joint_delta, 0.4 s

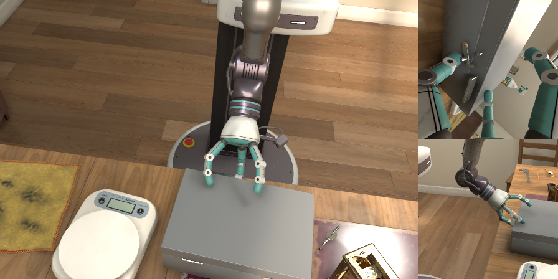R joints 1 68 125 -68 12, 512 -10 88, 82 -2 -58, 56 -22 80, 86, tips 0 -45 123, 50 29 124, -39 23 123. Torso joints 665. Camera 949 -30 703, -66 -5 -75, -13 99 5

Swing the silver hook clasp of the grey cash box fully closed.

R499445474658573499t500501500i500500500m500500500
